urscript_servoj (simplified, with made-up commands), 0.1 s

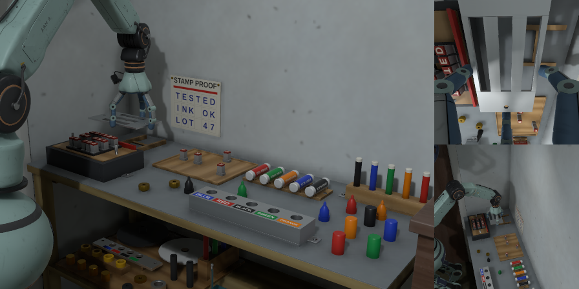R joints -26 31 90 -5 51 50, 471 238 107, 0 1 -100, 93 -36 0, 115, tips 0 -69 147, 57 33 147, -54 31 147. Torso joints 238. Base. Camera -409 -1071 517, 65 70 -29, 74 -68 1
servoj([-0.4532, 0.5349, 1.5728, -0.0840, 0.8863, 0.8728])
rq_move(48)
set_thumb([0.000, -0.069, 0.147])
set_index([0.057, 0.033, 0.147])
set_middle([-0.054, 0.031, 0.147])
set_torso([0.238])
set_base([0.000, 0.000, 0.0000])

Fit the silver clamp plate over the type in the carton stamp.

servoj([-0.4620, 0.4215, 1.7844, -0.0931, 0.7898, 0.8853])
rq_move(75)
set_thumb([0.000, -0.058, 0.148])
set_index([0.044, 0.020, 0.148])
set_middle([-0.044, 0.025, 0.148])
